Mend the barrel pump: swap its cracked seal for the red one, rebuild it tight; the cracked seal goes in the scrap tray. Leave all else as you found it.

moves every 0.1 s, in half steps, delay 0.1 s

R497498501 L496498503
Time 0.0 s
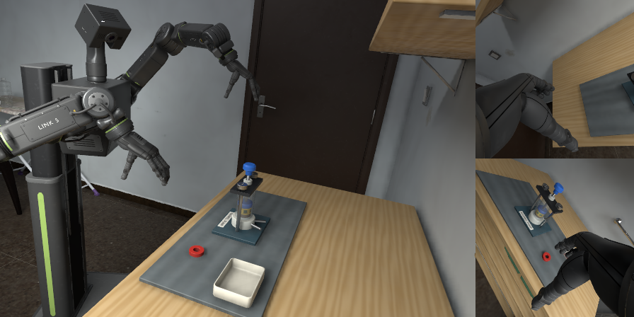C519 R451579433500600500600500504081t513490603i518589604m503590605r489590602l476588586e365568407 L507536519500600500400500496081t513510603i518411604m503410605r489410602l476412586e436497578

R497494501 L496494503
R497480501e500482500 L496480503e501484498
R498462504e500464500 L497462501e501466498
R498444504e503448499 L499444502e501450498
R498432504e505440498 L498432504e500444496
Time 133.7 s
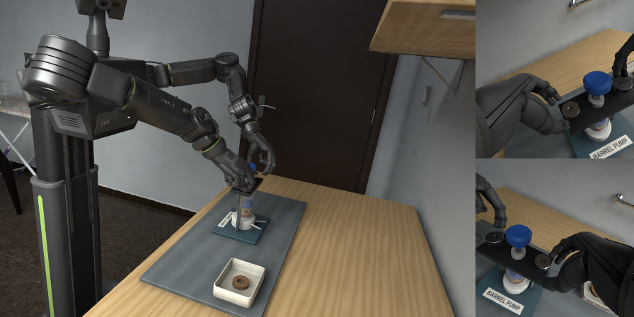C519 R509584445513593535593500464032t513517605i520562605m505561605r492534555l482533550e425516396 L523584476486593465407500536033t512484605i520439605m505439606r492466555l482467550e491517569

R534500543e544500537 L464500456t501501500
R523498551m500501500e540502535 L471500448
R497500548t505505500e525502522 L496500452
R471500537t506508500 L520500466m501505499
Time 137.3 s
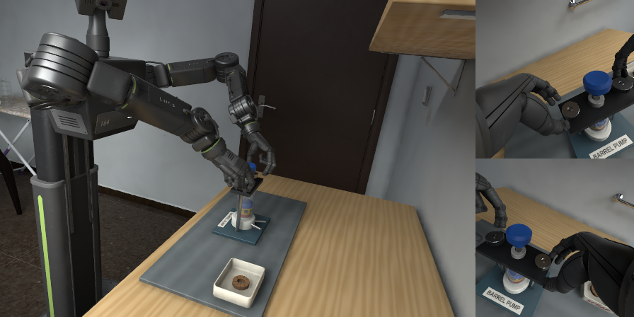C519 R509584445513593535593500464032t513517605i520562605m505561605r492534555l482533550e425515396 L523584476486593465407500536033t512484604i520439605m505439605r492466555l482467550e491517569

R534498543e545496539 L466500457
R525498552i501501500m500501500 L472500447
R497498548t505505500 L494500452
R471500537t506508500 L520500466
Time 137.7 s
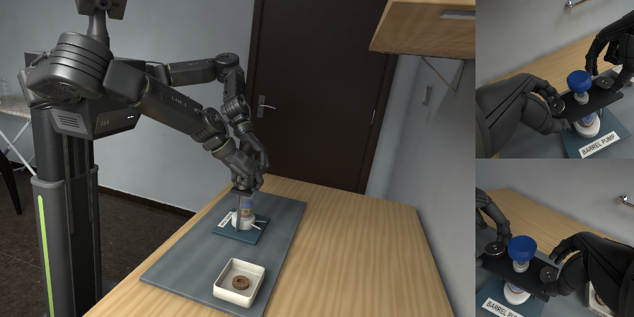C519 R515584449513593535594500465038t509510605i520561605m505561605r492534555l482533550e430514401 L518584471487593465407500536035t512482604i520437606m505434606r492466555l482467550e492517566

R457500509t503506499 L537498495m501505499
R457498479t500501500 L536498521m500501500e499498511
R469498456 L528498546e495494531
R478500448m500497499 L519500555
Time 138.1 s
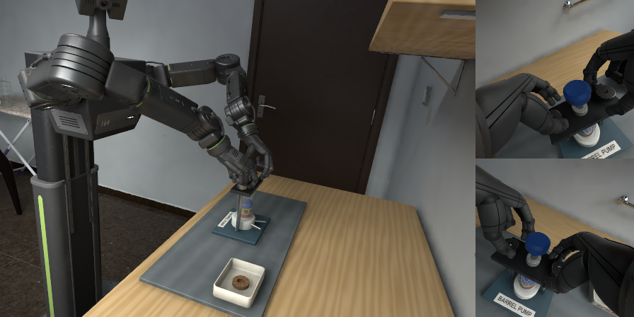C519 R511584452514593535593500464032t514518604i520562605m505564606r492534555l482533550e429515400 L522584469486593465407500536032t514484605i520439605m506439605r492466555l482467550e493518563

R486500459 L512498547
Ri498495500 Lt495493499
Ri498495500 Lt498496500
Ri499498500 Lt500499500
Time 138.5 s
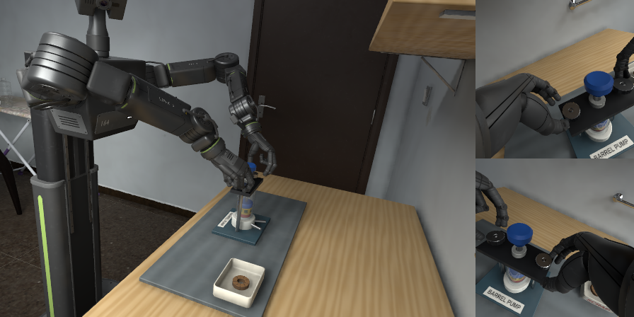C519 R508584445514593535593500464032t513517605i520563605m505562605r492534555l482533550e424515396 L524584476486593465407500536032t512483604i520439605m505439605r492466555l482467550e492517569

hold
Ri501501500 Lt501501500
R500498500 L495500502
R512498495 L480500508
